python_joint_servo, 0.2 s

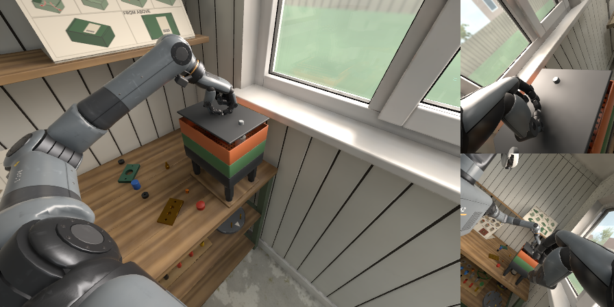R joints 9 60 41 132 137 -82 -21, 361 -205 440, 11 57 -82, 14 80 58, 24, tips 16 26 124, 25 67 124, 6 67 125, -13 40 66. L joints 28 76 -4 107 97 -74 -14, 572 327 307, 7 -6 -100, -72 69 -9, 0, tips 18 -35 108, 24 -52 110, 6 -45 64, -14 -43 57. Torso joints 702. Base. Head 30 42. Camera 123 42 614, 64 37 -67, 50 -87 0
right.servo_j([0.162, 1.039, 0.720, 2.305, 2.387, -1.425, -0.365])
right.gripper.move(0.024)
right.move_thumb(0.016, 0.026, 0.124)
right.move_index(0.025, 0.067, 0.124)
right.move_middle(0.006, 0.067, 0.125)
right.move_ring(-0.013, 0.040, 0.066)
left.servo_j([0.491, 1.331, -0.066, 1.874, 1.689, -1.300, -0.250])
left.gripper.move(0.000)
left.move_thumb(0.018, -0.035, 0.108)
left.move_index(0.024, -0.052, 0.110)
left.move_middle(0.006, -0.045, 0.064)
left.move_ring(-0.014, -0.043, 0.057)
torso.move(0.702)
base.move(0.000, 0.000, 0.000)
head.move(0.522, 0.733)

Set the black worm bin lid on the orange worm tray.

right.servo_j([0.161, 1.038, 0.722, 2.306, 2.388, -1.426, -0.365])
right.move_thumb(0.017, 0.026, 0.124)
right.move_index(0.025, 0.068, 0.124)
right.move_middle(0.006, 0.066, 0.125)
left.servo_j([0.489, 1.332, -0.064, 1.877, 1.690, -1.300, -0.248])
left.move_thumb(0.020, -0.045, 0.103)
left.move_index(0.023, -0.043, 0.103)
left.move_ring(-0.013, -0.042, 0.057)
